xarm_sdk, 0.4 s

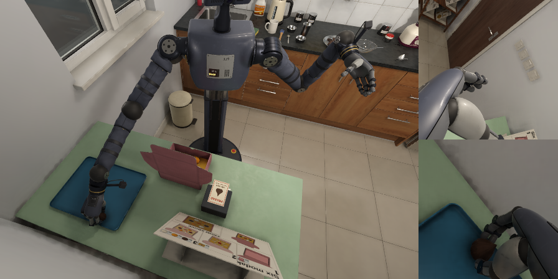R 692 -524 30, 10 -18 -98, 99 -9 12, 31, tips 15 22 125, 24 68 126, 7 68 125, -10 40 65, -21 39 58. L 310 511 502, 85 -50 -18, -45 -86 25, 96, tips 15 12 123, 21 -106 124, 4 -106 125, -13 -107 122, -28 -104 102. Base. Camera 934 -46 970, -59 1 -81, -2 100 2
right.set_servo_cartesian([691.5, -523.8, 29.9, 172.9, 9.8, 83.9])
right.set_gripper_position(274)
right.move_thumb(14.5, 21.7, 124.5)
right.move_index(24.0, 67.7, 126.0)
right.move_middle(6.7, 67.7, 125.3)
right.move_ring(-9.5, 40.1, 64.6)
right.move_little(-21.3, 39.1, 58.1)
left.set_servo_cartesian([309.6, 510.6, 502.3, 124.8, -72.0, 26.1])
left.set_gripper_position(850)
left.move_thumb(15.0, 12.0, 123.1)
left.move_index(21.1, -105.6, 124.2)
left.move_middle(4.0, -106.2, 125.3)
left.move_ring(-12.6, -106.9, 121.5)
left.move_little(-28.2, -104.4, 102.2)
base.move(0.0, 0.0, 0.0)

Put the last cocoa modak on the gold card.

right.set_servo_cartesian([660.4, -509.2, 81.9, 173.2, 7.6, 81.9])
right.set_gripper_position(141)
right.move_thumb(15.5, 31.2, 122.7)
right.move_index(23.0, 61.7, 124.0)
right.move_middle(5.7, 64.7, 124.3)
right.move_ring(-9.5, 40.1, 60.4)
right.move_little(-20.3, 39.1, 55.1)
left.set_servo_cartesian([309.7, 510.6, 502.3, 124.8, -72.0, 26.2])
base.move(0.0, -0.1, 0.0)
